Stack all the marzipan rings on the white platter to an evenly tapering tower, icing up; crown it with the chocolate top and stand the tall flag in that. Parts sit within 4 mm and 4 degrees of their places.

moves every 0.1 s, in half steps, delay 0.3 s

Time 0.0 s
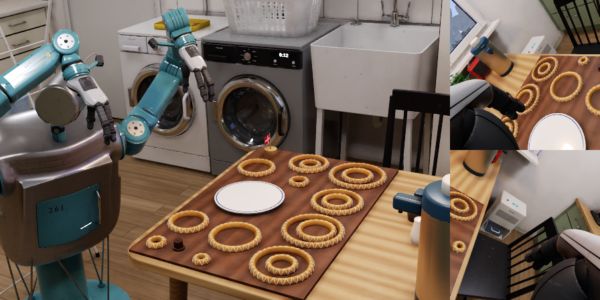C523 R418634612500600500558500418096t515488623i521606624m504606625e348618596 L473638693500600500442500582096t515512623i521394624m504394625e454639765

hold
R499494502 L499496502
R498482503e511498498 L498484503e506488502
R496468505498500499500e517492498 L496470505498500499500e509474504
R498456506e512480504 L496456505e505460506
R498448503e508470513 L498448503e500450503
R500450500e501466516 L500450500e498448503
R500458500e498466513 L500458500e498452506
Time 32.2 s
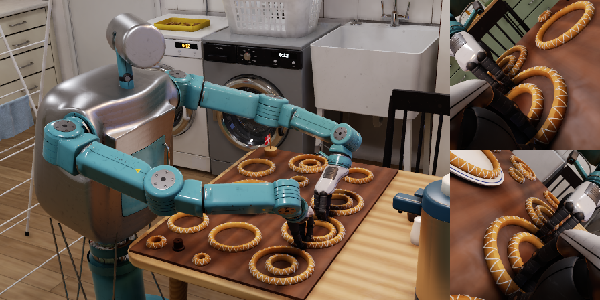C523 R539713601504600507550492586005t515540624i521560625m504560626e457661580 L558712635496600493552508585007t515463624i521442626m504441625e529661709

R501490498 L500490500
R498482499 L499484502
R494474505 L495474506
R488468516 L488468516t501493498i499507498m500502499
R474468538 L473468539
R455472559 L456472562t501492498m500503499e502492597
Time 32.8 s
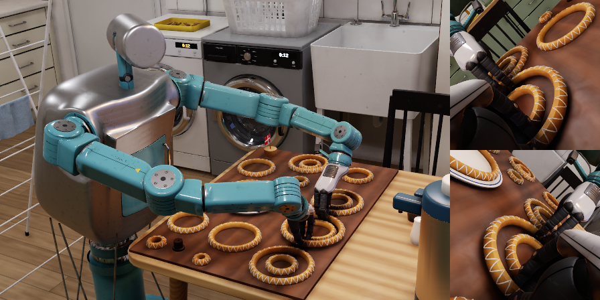C523 R538710602504600507550492586005t515540624i521560625m504560625e457660578 L558710635496600494552507585006t515462624i521442626m504441625e529659710

R444478573e462510454 L445478576e495490609
R441484578e469504464 L442482579i500508497
R439488580 L441488581
R439490580 L441490581
R439494580 L441492581
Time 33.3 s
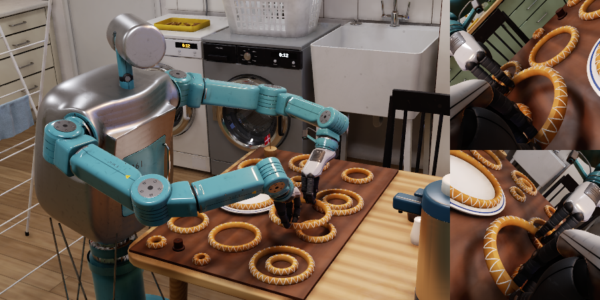C523 R528703615504600506550493586005t515540624i521560625m504560625e449662567 L548703649497600494551507585006t515462624i521442626m504441625e528657734

R442496579 L441494581
R442498579 L443498582
R442500579 L444500580
R447504573e507502510 L447504573
R452508564 L453508565t501491497i499509497m501503498
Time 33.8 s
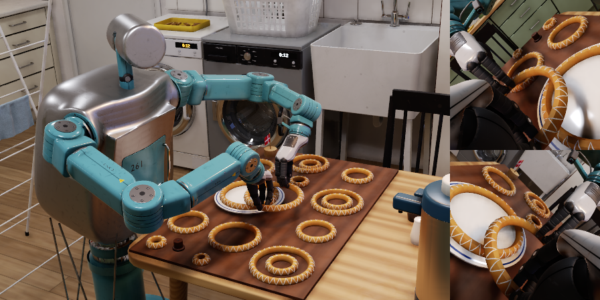C523 R512700636504600506550492586005t515540624i521560625m504560625e446664565 L532700670497600494551507585005t515462624i521442626m504441625e518653759

R464512548 L465512549
R476518532 L477516533
R491512516 L489512517
R496504505
hold
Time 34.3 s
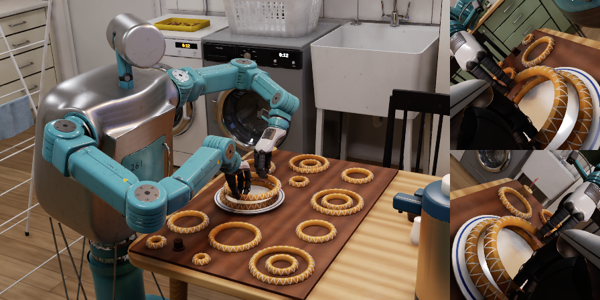C523 R499702653504600506550492586005t515540623i521560625m504560625e448666569 L519702686497600494551507585005t515462624i521442626m505441625e507647773

L500500500
R501502498
R500506500 L500506500
R500512500 L499512502
R500512500 L499512502
